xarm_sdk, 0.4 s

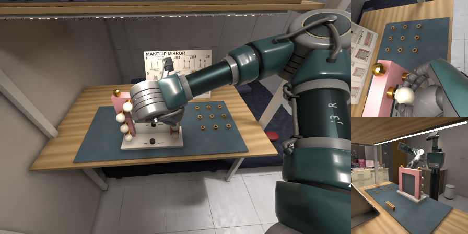R 518 -107 250, 81 17 -57, -18 -85 -50, 26, tips 15 24 125, 24 65 126, 6 65 125, -10 43 56, -22 42 51. Base. Head -17 45. Camera 131 -27 593, 68 -21 -71, -29 -96 0
arm.set_servo_cartesian([518.1, -107.2, 250.3, -138.7, -40.9, -41.6])
arm.set_gripper_position(234)
arm.move_thumb(14.8, 23.7, 124.7)
arm.move_index(24.1, 65.1, 125.6)
arm.move_middle(6.1, 65.2, 125.1)
arm.move_ring(-10.0, 43.2, 55.8)
arm.move_little(-21.8, 42.2, 50.9)
base.move(0.0, 0.0, 0.0)
head.move(-17.2, 44.7)

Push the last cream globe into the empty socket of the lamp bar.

arm.set_servo_cartesian([521.6, -108.2, 249.6, -138.7, -40.8, -41.6])
arm.set_gripper_position(106)
arm.move_thumb(16.6, 36.8, 122.1)
arm.move_index(22.8, 57.9, 123.7)
arm.move_middle(6.0, 60.9, 123.5)
arm.move_ring(-10.2, 43.5, 55.7)
arm.move_little(-21.5, 42.2, 50.9)
base.move(0.1, 0.0, 0.0)
